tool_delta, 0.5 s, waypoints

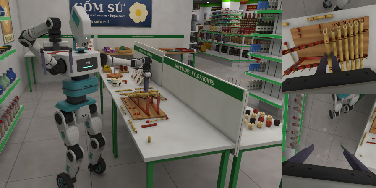R -462 292 1265, 0 100 0, 93 0 37, 128. L 55 584 1855, 0 100 0, -27 0 96, 17. Base. Camera 739, 1 31 95, 100 -2 0

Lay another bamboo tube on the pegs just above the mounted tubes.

R500500500 L498500513500499500483 B500500500
